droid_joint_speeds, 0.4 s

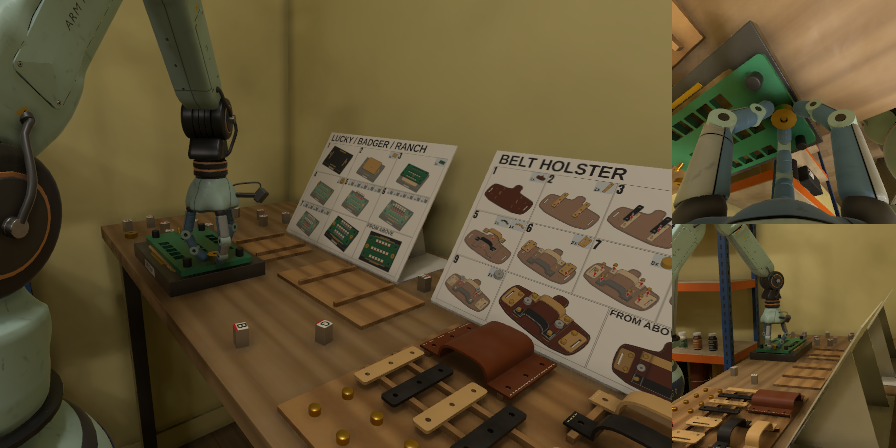R joints -45 24 112 -10 38 -157, 301 320 59, 0 0 -100, -87 -49 0, 26, tips 0 -22 147, 18 10 147, -18 11 147. Torso joints 259. Base. Camera 23 -419 337, 59 76 -27, 80 -60 3

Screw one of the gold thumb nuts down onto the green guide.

[0.00, -0.01, 0.01, 0.00, -0.01, 2.23, 0.94, 0.000, 0.040, -0.014, -0.036, -0.022, -0.021, 0.037, -0.023, -0.021, 0.000, 0.000, 0.000, 0.000]
